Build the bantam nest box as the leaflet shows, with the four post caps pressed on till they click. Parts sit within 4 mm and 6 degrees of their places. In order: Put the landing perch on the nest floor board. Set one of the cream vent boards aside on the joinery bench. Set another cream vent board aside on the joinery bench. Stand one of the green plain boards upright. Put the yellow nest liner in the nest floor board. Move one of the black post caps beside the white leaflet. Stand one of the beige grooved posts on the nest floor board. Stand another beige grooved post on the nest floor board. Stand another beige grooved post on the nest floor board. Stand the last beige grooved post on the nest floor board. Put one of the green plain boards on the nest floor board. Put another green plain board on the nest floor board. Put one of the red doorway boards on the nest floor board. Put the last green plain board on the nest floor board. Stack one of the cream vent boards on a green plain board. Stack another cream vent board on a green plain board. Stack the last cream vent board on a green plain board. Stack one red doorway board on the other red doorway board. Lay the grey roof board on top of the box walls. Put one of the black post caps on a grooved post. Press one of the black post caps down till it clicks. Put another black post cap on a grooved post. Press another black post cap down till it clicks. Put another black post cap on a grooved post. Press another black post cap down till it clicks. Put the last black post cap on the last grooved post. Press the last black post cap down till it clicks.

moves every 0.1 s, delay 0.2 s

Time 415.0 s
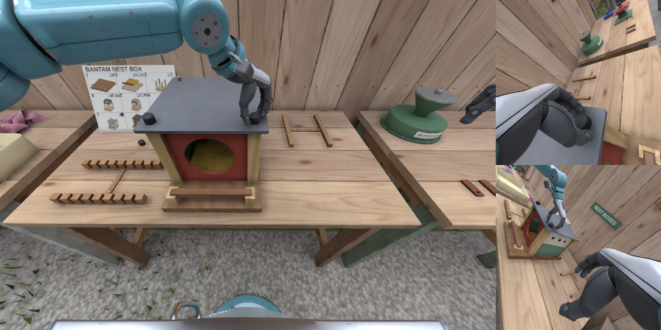C547 R603539304485597521445474579065t515507624i523587625m506587625e635520209 L507557344500600498433498426035t515479625i524428625m506428625e424512298 E500548

L500492500
L501485501
L506485506
L511489511
L512498512
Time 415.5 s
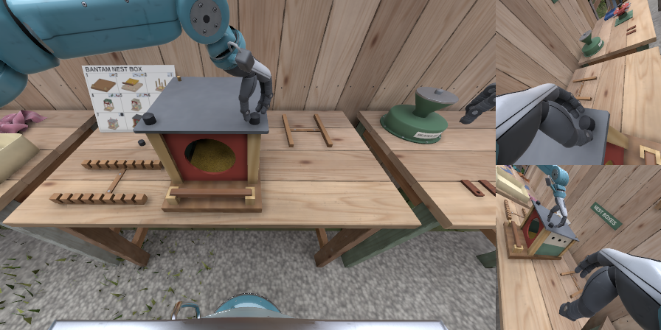C547 R603539304485597521445474579065t515507624i523587625m506587625e635520209 L508553344500600498433498426036t515479625i524428625m506428625e425511298 E500548

L510506509
L505510505
L501513502
L500516501
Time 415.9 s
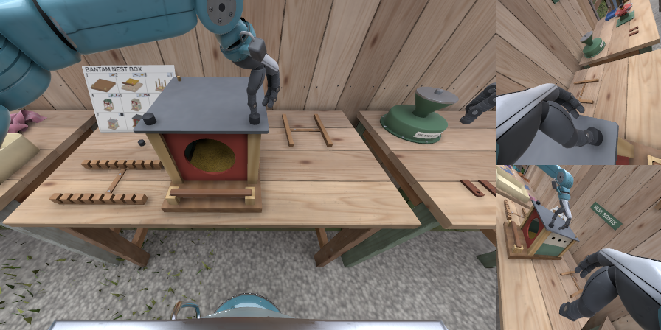C547 R603539304485597521445474579065t515507624i523587625m506587625e635521209 L512552348500600498433498426037t514481625i524428625m506428625e431511299 E500548

L500519501t501496499e498503501
Lt501494499e497504501
Lt502493500
hold
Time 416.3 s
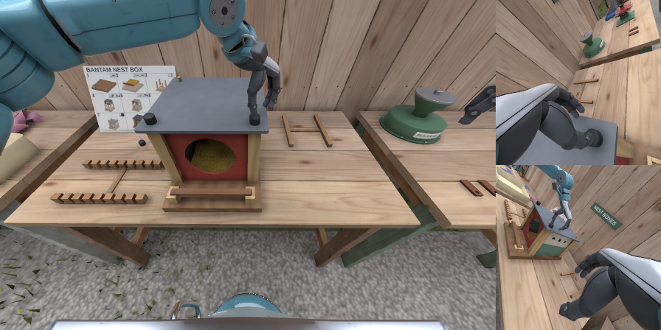C547 R603539304485597521445474579065t515507624i523587625m506587625e635521210 L512553349500600497433498426039t514483624i524428625m506428625e432511300 E500548

Lt503493500
Lt503492500
L499513503
L499505503t504492500
L497499499t503492500
L491496493
